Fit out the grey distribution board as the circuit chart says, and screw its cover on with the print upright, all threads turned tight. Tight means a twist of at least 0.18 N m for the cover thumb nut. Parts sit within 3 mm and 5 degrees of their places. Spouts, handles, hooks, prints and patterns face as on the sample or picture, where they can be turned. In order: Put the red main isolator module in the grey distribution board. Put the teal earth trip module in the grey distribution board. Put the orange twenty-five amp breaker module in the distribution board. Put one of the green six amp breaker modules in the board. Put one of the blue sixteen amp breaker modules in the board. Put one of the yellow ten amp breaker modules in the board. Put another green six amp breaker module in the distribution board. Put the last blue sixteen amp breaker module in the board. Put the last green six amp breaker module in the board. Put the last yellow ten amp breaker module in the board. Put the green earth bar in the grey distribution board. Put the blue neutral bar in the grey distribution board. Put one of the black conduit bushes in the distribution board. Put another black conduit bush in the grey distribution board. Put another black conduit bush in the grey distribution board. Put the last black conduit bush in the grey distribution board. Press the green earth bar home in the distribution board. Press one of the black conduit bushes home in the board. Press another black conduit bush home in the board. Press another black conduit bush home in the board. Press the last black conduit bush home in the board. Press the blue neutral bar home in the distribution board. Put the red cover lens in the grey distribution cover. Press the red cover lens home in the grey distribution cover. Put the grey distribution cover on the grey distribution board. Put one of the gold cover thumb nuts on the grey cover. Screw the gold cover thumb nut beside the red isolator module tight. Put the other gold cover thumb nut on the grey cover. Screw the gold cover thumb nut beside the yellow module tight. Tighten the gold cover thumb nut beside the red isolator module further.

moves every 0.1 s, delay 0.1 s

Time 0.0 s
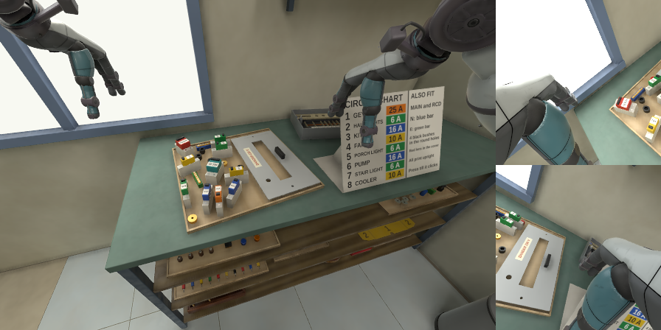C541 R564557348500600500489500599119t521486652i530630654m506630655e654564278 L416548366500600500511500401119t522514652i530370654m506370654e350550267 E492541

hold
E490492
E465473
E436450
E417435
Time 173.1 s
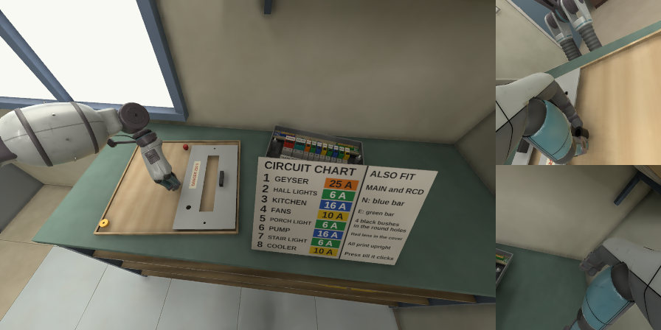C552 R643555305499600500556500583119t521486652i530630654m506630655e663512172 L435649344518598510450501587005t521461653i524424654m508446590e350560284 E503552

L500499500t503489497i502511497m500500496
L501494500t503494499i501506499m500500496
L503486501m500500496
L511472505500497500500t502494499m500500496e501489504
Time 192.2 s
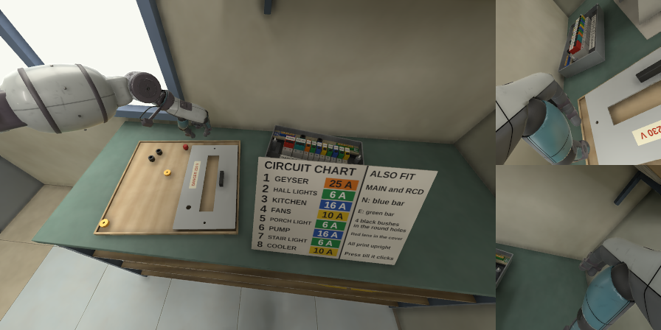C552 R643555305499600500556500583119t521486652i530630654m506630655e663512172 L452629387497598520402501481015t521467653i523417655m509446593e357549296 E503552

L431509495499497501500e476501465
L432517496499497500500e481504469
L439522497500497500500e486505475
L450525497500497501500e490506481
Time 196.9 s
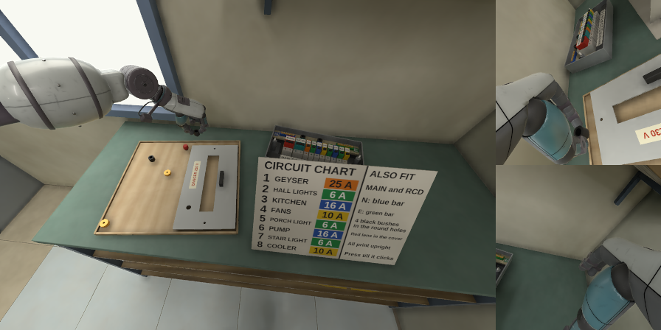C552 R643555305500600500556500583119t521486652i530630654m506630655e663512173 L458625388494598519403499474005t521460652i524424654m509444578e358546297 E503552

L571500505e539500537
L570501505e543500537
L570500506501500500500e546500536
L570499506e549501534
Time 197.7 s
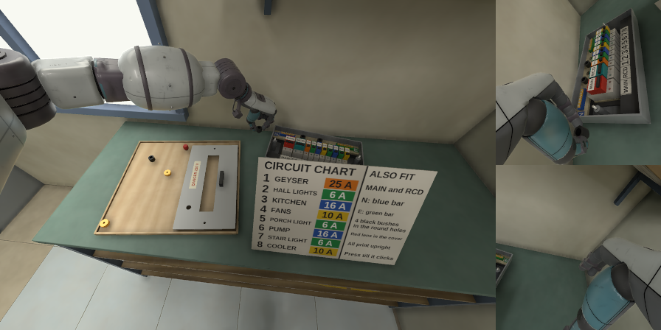C552 R643555305500600500556500583119t521486652i530630654m506630655e663512173 L519625392494598519404499472005t522460652i524424654m509444578e399546327 E503552

L570503506e561506520
L570507507e563508516
L567517506e563514511
L561524506501499499500e561517506
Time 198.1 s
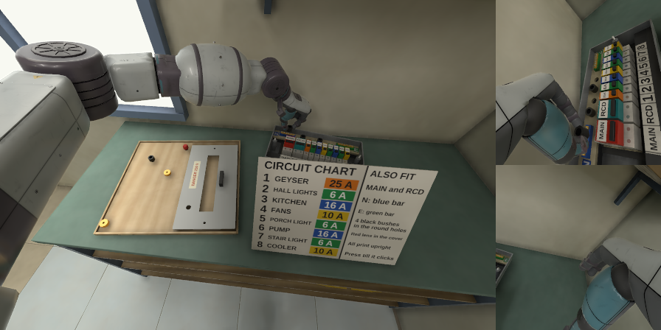C552 R643555305500600500556501583119t521486652i530630654m506630655e663512173 L550626393494598519404499472005t522460652i524424654m509444579e426548335 E503552

L548528504e549520502
L533525503e536518500
L516519502
L504510502
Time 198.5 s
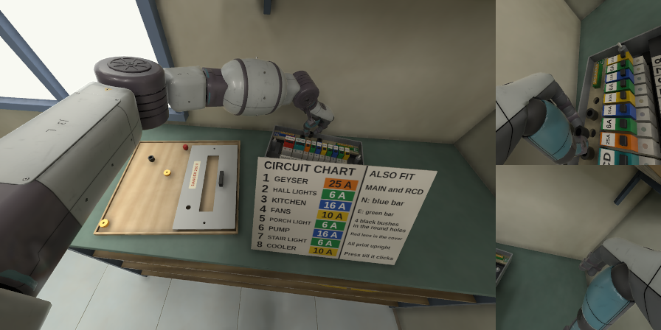C552 R643556305500600500556501583119t521486652i530630654m506630655e663512173 L572637394494598518404499471005t522460652i524424654m509444578e448556336 E503552

hold
L499502500
hold
hold
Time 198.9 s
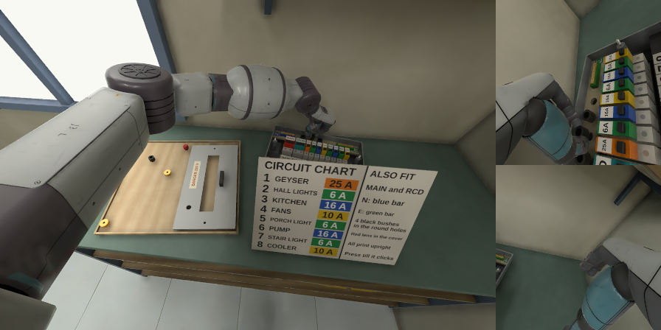C552 R643555305500600500556500583119t521486652i530630654m506630655e664512173 L573640395494598519404500471005t522460652i524424654m509444578e450558336 E503552

L499503501500500499500
L498505501500500498500
L498507501
L500506501
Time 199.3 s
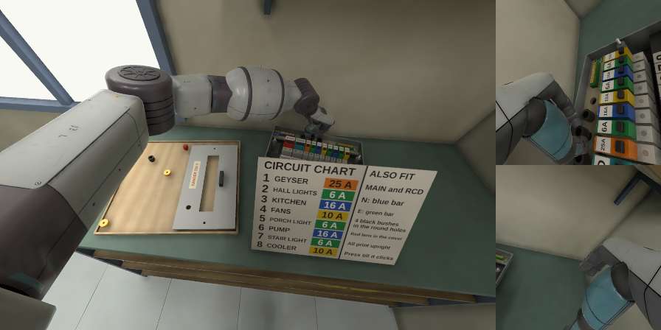C552 R643555305499600500556500583119t521486652i530630654m506630655e663512173 L573641395495598519404501471005t522460652i524424654m509444578e449559336 E503552

L501505500
L501504499
hold
hold
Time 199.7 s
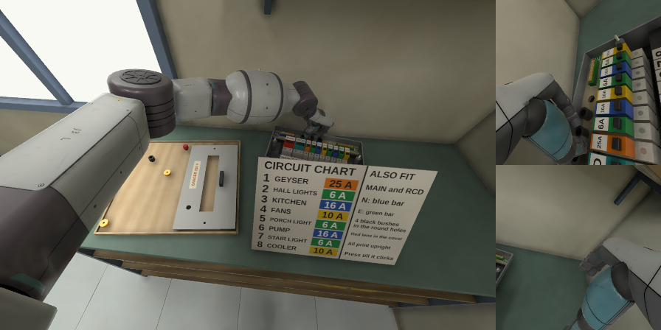C552 R643555305499600500556500583119t521486652i530630654m506630655e663512172 L573643395496598519404502471005t522460652i524424654m509444578e449560336 E503552

hold
hold
hold
Lt502488497i502511497
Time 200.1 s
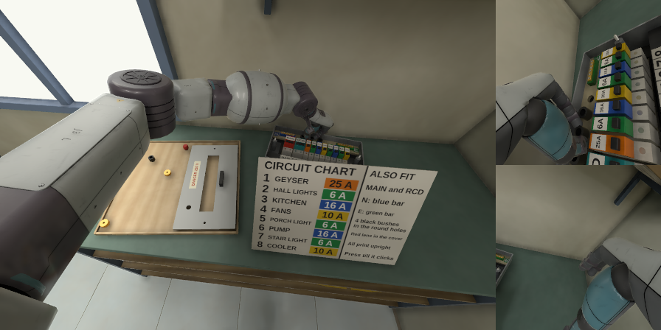C552 R643555305500600500556500583119t521486652i530630654m506630655e663512172 L573644395496598519404502471005t522460652i524424654m509444578e450560336 E503552

Lt501495499i501505499
Lt500501500i499500500
Li500499500
Lt500501500
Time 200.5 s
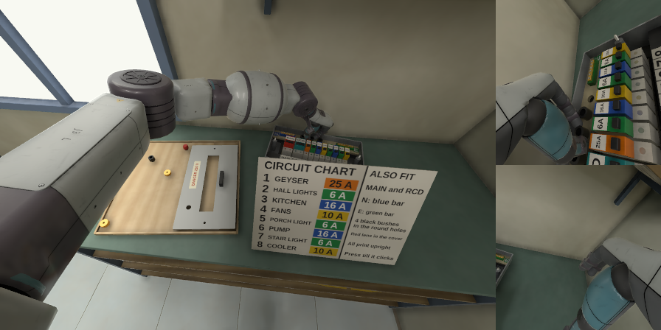C552 R643555305500600500556500583119t521486652i530630654m506630655e663512172 L573643395496598519404502471007t522461653i524423655m509444578e450560336 E503552

Li500499500
Lt500502500i499498500
Lt500502500
Li500498499
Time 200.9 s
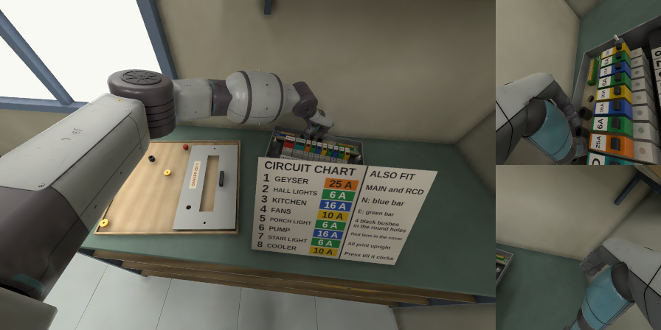C552 R643555305499600500556500583119t521486652i530630654m506630655e663512172 L573644395496598519404502471009t522463653i523421655m509444578e450560336 E503552

hold
hold
hold
hold
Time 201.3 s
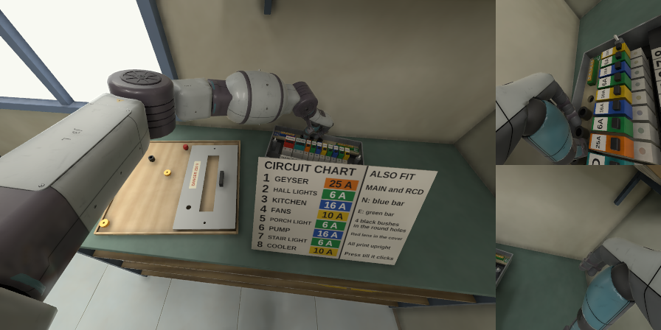C552 R643555305499600500556500583119t521486652i530630654m506630655e663512172 L573644395496598519404502471011t522464653i523419654m509444578e450560336 E503552

L500496500
L500491500
L500486501i500500501m500500501
L500484500t500501500i500499501m500501507e496489501
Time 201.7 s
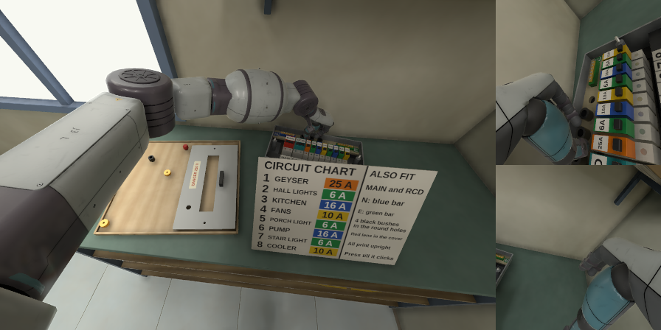C552 R643555305499600500556500583119t521486652i530630654m506630655e663512172 L573642395496598520404502471011t522464653i523419654m509444578e449559336 E503552

L498484500t500502501m500502509e496488502
L496485500i500499500m500501509e494490501
L485484498499500500500m500500506e481490500
L470480496t500501500e467487500
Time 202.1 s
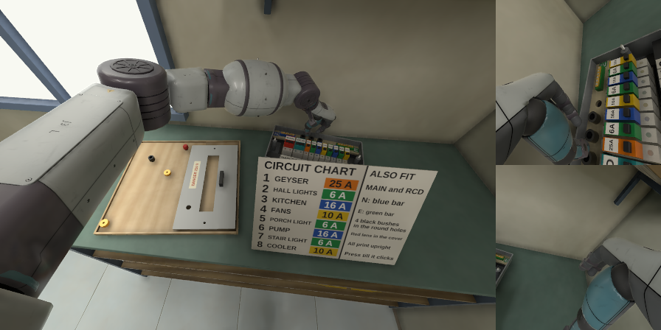C552 R643555305499600500556500583119t521486652i530630654m506630655e663512172 L572635395496598520404502471013t521466653i523418655m509446588e447555336 E503552

L453485494m500500503e452488497
L440492493e442491493
L432498491e436495488
L430500491e436496484
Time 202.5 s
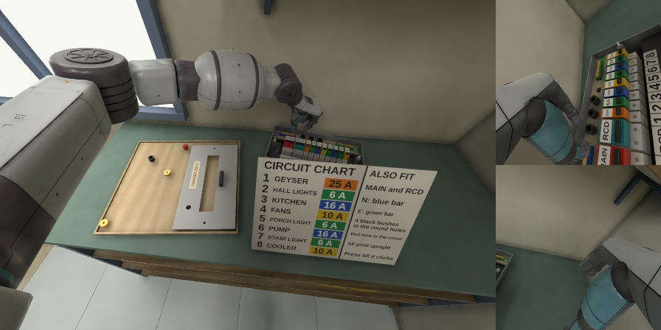C552 R643555305499600500556500583119t521486652i530630654m506630655e663512172 L554629393496598520404502471014t521467653i523418655m509446592e428550336 E503552

L430500491499501501500e437495480
L429501490499501501500e439495477
L429501490e441496473
L429501490e443496470
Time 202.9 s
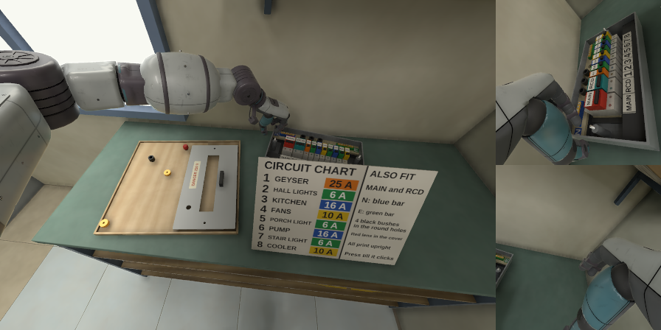C552 R643555305499600500556500583119t521486652i530630654m506630655e663512172 L524628390496598520404502472014t521467653i523418655m509446592e400548328 E503552

L429501490e446496467
L428502490499501501500e449497465
L429500491e451497462
L429502490e455499461
